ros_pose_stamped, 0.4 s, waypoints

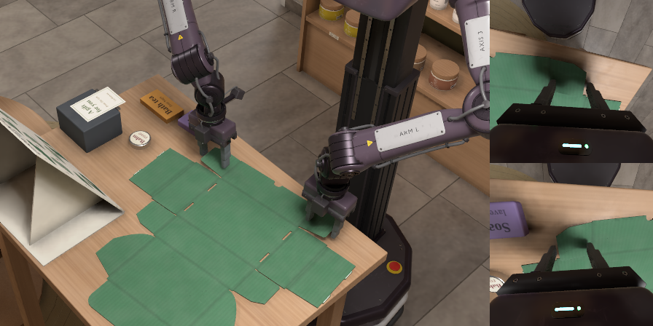R 362 -162 25, 0 7 -100, -1 100 7, 60. L 360 161 25, 0 -6 -100, -1 100 -6, 60. Base. Camera 1365 726 1385, -55 -43 -72, -64 76 3
right_pose: {position: {x: 0.3617, y: -0.1620, z: 0.0246}, orientation: {x: 0.004, y: -0.999, z: -0.036, w: 0.002}}
right_gripper: {position: 0.0596}
left_pose: {position: {x: 0.3596, y: 0.1607, z: 0.0247}, orientation: {x: 0.003, y: -0.999, z: 0.032, w: 0.001}}
left_gripper: {position: 0.0603}
base: {forward: 0.0000, left: 0.0000, turn_left: 0.000}

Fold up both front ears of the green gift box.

right_pose: {position: {x: 0.3611, y: -0.1503, z: 0.0315}, orientation: {x: 0.000, y: -0.999, z: -0.035, w: -0.001}}
left_pose: {position: {x: 0.3594, y: 0.1485, z: 0.0318}, orientation: {x: 0.003, y: -0.999, z: 0.040, w: 0.004}}
base: {forward: -0.0001, left: -0.0002, turn_left: 0.000}
